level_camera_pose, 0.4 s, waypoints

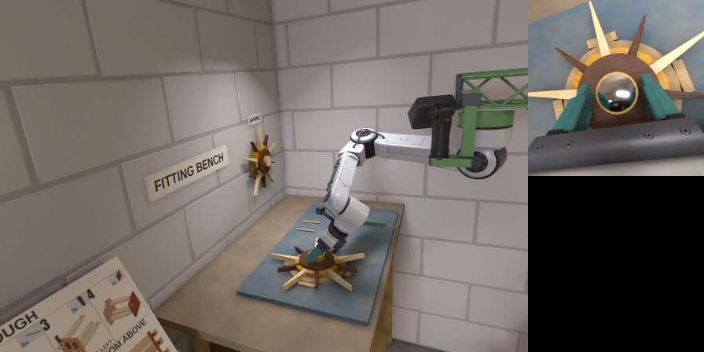R 129 601 1043, -51 78 36, 58 0 82, 68. Base. Camera 679, -3 28 96, 100 9 0
R532650511449578536558500582068 B500500500

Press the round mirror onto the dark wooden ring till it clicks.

R536637510449578536557500582094 B500500499
